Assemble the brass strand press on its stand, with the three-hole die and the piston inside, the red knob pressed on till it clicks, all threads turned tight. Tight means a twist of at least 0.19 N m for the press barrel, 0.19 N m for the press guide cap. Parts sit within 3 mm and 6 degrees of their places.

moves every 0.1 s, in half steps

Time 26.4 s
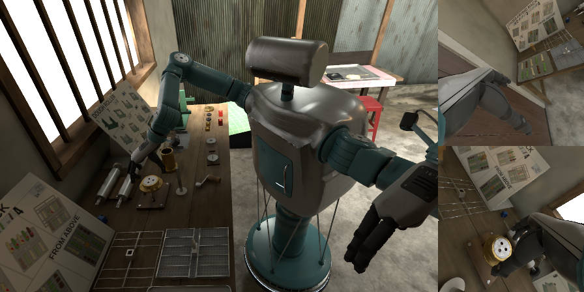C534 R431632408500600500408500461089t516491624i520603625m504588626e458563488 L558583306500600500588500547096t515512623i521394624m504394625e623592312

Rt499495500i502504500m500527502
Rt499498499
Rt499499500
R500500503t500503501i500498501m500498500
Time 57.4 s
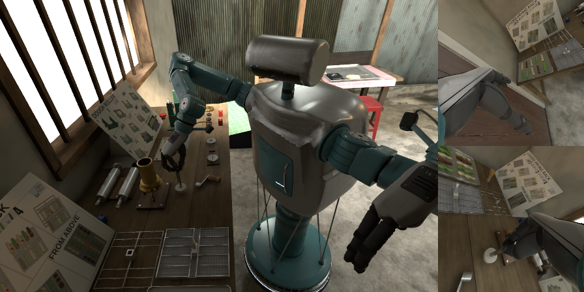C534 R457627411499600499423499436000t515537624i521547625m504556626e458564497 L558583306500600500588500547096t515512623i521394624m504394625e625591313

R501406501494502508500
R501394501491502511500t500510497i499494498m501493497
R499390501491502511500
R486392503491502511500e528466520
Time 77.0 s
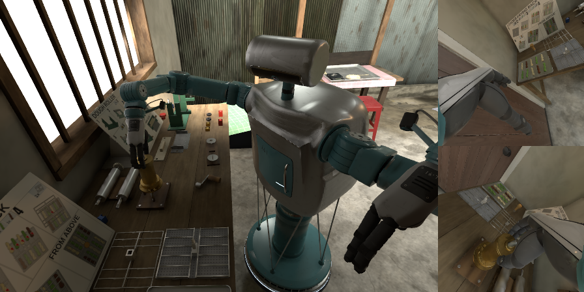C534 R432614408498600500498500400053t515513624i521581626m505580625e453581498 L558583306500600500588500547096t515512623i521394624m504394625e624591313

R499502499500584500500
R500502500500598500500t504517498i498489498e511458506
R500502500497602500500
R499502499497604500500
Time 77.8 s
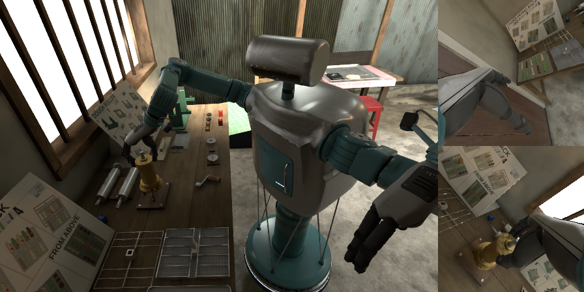C534 R431615408500600502401500490053t517513624i520581625m505580625e456566483 L558583306500600500588500547096t515512623i521394624m504394625e625591313

R497502500501610501500e521470394
R499502501501600501500e530464404
R499502501503586500500e539460416
R499500501501558499500
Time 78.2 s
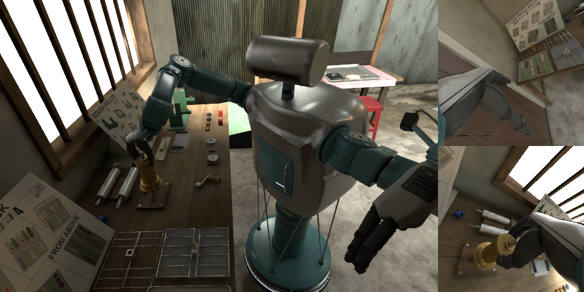C534 R431615408501600502418499558053t516512624i521580625m504580625e462559464 L558583306500600500588500547096t515512623i521394624m504394625e624591312

R499500501500526500500
hold
hold
R500500500500500500500
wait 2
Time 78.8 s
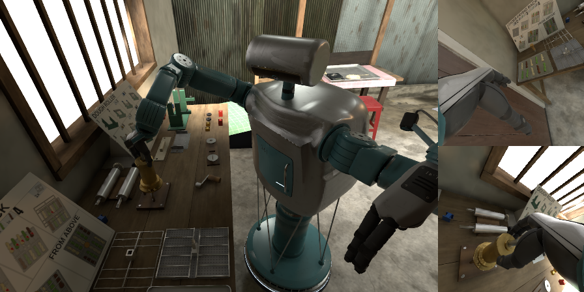C534 R431615408501600501426500567053t515512624i521580625m504580625e463559461 L558583306500600500588500547096t515512623i521394624m504394625e625591313

hold
hold
R500500500500500500500
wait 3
R499502501501498501500t501510499i500494500m500497500
R499502501501496501500t500502500i500499500m500499500
Rt500499500i500501500m500501500
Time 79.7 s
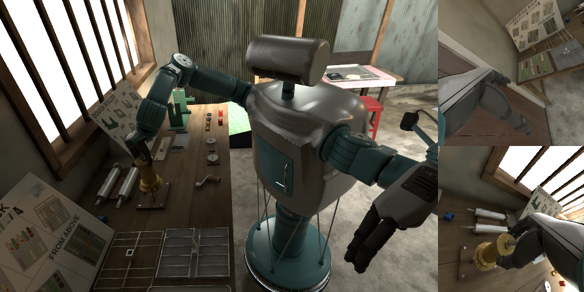C534 R431615408501600502425500566054t516511624i521581625m504580626e463559461 L558583306500600500588500547096t515512623i521394624m504394625e625591313

R500502500501494499500t500499500i500502500m500502500
R500502500500472500500t500499500i500502500m500503500
R500500500499446501500t500498500i500503500m500503500
R501498501497418500500t499495500i500505500m500506500
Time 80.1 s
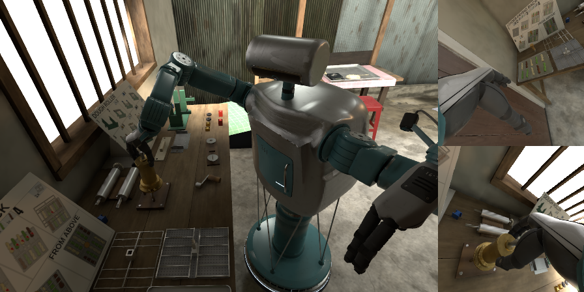C534 R431615408500600502413499549059t516509624i521583625m504583625e462558466 L558583306500600500588500547096t515512623i521394624m504394625e625591313

R503498500499400499500e487500596
R503498500497390500500t499498500m500503500
R503500500496388498500e488528606
R501502501497388497500t500501500
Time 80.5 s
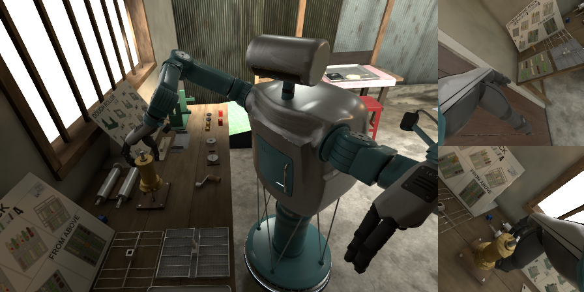C534 R432615408500600501403500475067t515505625i521587625m504587625e459561487 L558583306500600500588500547096t515512623i521394624m504394625e625591313

R500500500499388499500e494542583
R500498500497392500500
R500500500497398500500
R499502501499402499500
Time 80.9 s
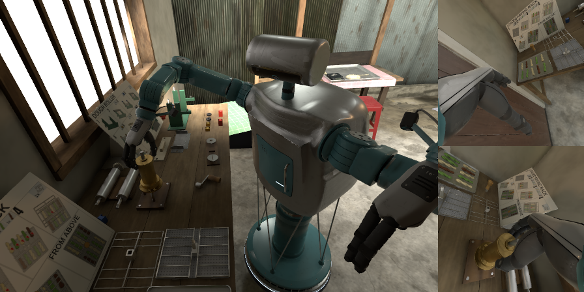C534 R432615408500600500450500413066t515506624i521587625m504587625e457570500 L558583306500600500588500547096t515512623i521394624m504394625e625591313

R497500500500404500500e478570488
R499500501500400500500
R500502503501394499500
R500500500500394500500
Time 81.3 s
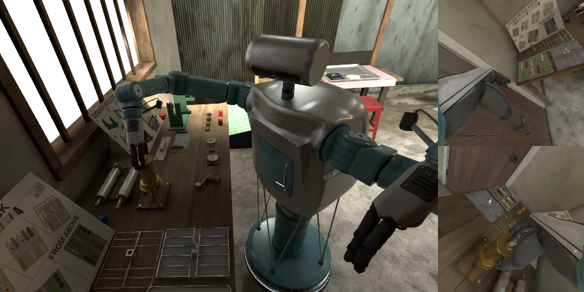C534 R432615408500600500521500402066t515506625i521587625m504587625e453582494 L558583306500600500588500547096t515512623i521394624m504394625e625591313

R500500500500404500500
R500502500500430500500
R501500499500466500500
hold
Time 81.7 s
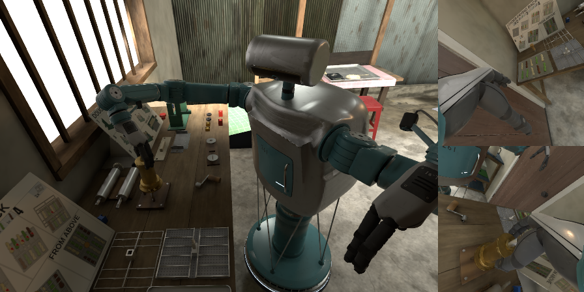C534 R432615408500600499566499425066t515506625i521587625m504587625e451584481 L558583306500600500588500547096t515512623i521394624m504394625e625591313

hold
hold
R497502500t500505500i500495500m500495500
R497502500503502500500t500510500i500490500m500489500
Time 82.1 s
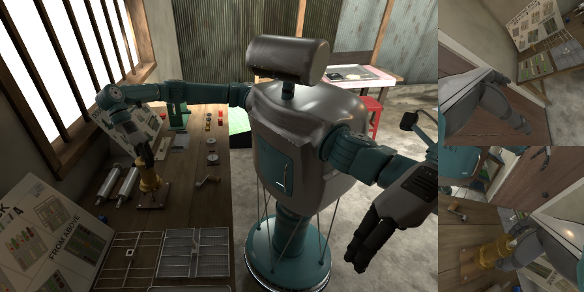C534 R431615408500600499566500425064t515507625i521586625m504586626e451584480 L558583306500600500588500547096t515512623i521394624m504394625e625591313

Rt500511500i500489500m500488500
R500500500500506500500t500499500i501500500m500500499
R499500501500528500500t500506500i500497500m500500499
R499502501500552500500t501515498i500492499m500497498e502492554
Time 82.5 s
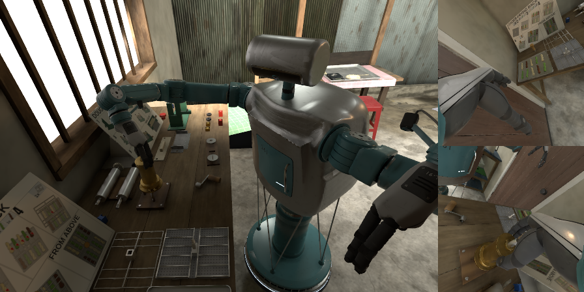C534 R431615408500600500559500419056t515511625i521582626m504582625e451584482 L558583306500600500588500547096t515512623i521394624m504394625e625591313

R499500501500578500500t502519498i499489499m500494499
R500500500500598500500i499488499
R499500499499604501500t501519497i499485498m500490499
R499500499499604501500e517462547
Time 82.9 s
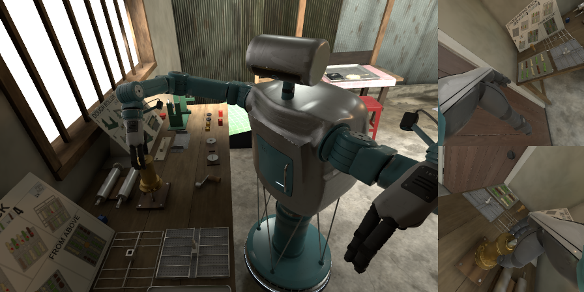C534 R431615408500600501498501400052t516514625i521581626m504581625e453581497 L558583306500600500588500547096t515512623i521394624m504394625e625591313

R499500499499604501500m500491499
R499500499499604501500t501520497
R499500499500604500500
R497500500499606499500e504456449
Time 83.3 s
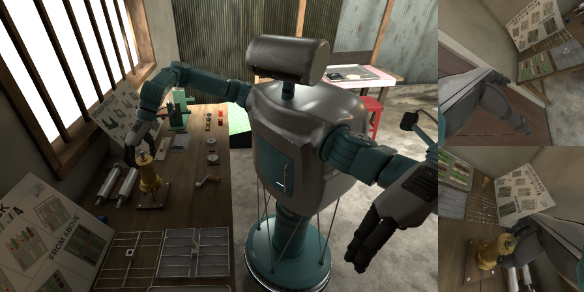C534 R431615408500600501430501428052t516513625i521580625m504580625e456572497 L558583306500600500588500547096t515512623i521394624m504394625e625591313

R497500500499608501500
R497500500499610501500
R497500500500610500500e508470404
R497500500500608500500
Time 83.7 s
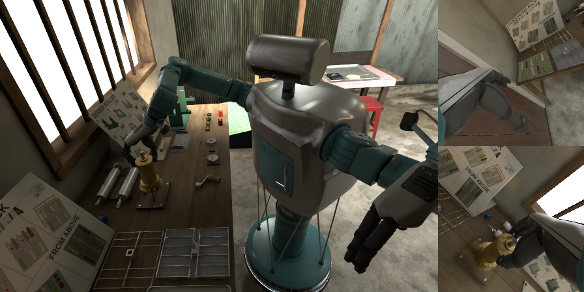C534 R431615408501600500400501500052t516512625i521579625m504579625e457565481 L558583306500600500588500547096t515512623i521394624m504394625e625591313

R497500500501608501500e518482400
R497502500501608501500e535466397
R499500501501598501500t501522497i499489499m501494499e542464405
R499500501500582500500e531486426
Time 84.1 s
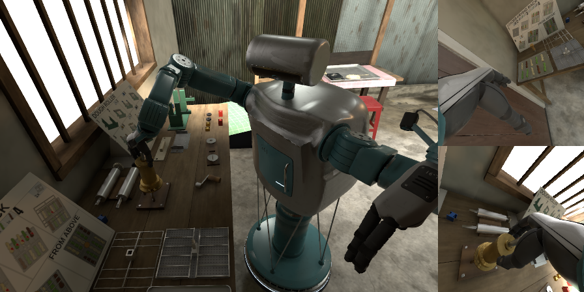C534 R431615408500600501428500569052t515512625i521579625m504579625e463559461 L558583306500600500588500547096t515512623i521394624m504394625e625591313

R497500500500552500500
R497500500500522500500
hold
R500500500
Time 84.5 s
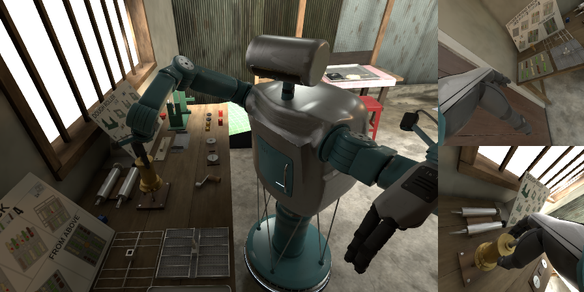C534 R431615408500600501446499584052t514512624i521579626m504580626e465559455 L558583306500600500588500547096t515512623i521394624m504394625e625591313

Rt503519498i500490499m500495499
Rt501508500i500496500m500498500
R499500501500496500500t500499500i500501500m500501500
Rt500499500
R499500499499494499500t500499500i500502500m500502500
